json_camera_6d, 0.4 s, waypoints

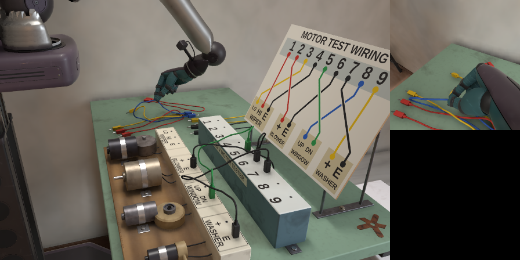R -124 -109 1160, -52 85 -1, -59 -35 73, 0, tips 15 44 125, 16 54 126, 6 44 64, -10 41 57, -21 40 52. Base. Camera 489, 0 -90 -43
{"arm": {"position": [-0.124, -0.109, 1.160], "rotation": [-0.620, -0.387, -0.682, -0.587, -0.348, 0.731], "gripper": 0.000, "thumb": [0.015, 0.044, 0.125], "index": [0.016, 0.054, 0.126], "middle": [0.006, 0.044, 0.064], "ring": [-0.010, 0.041, 0.057], "little": [-0.021, 0.040, 0.052]}, "base": [0.000, 0.000, 0.000]}

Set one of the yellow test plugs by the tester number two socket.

{"arm": {"position": [-0.131, -0.153, 1.135], "rotation": [-0.601, -0.475, -0.643, -0.528, -0.368, 0.765], "gripper": 0.000, "thumb": [0.017, 0.063, 0.117], "index": [0.020, 0.035, 0.118], "middle": [0.006, 0.045, 0.063], "ring": [-0.010, 0.043, 0.055], "little": [-0.021, 0.042, 0.051]}, "base": [0.000, 0.000, 0.000]}
